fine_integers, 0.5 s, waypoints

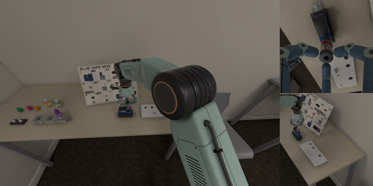R 510 267 983, 0 -1 -100, 68 -73 0, 32, tips 0 -24 132, 21 12 132, -21 12 132. Camera 57 207 1498, 73 -3 -69, -4 -100 0
50961,26694,98265,29205,11461,-75,3202,0,-2417,13200,2056,1181,13232,-2094,1202,13235

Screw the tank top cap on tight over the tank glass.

50954,26691,98271,18555,25357,-72,3219,0,-2417,13203,2082,1202,13233,-2076,1185,13228
